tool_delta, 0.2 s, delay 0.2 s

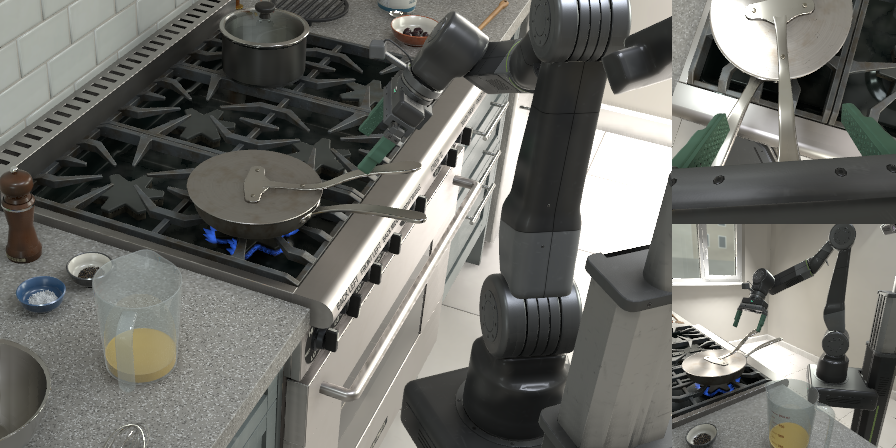R 106 922 1547, -53 85 1, 3 1 100, 110. Camera 1086, 3 57 82, 100 -6 0

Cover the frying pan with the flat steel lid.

R478500436501496500500
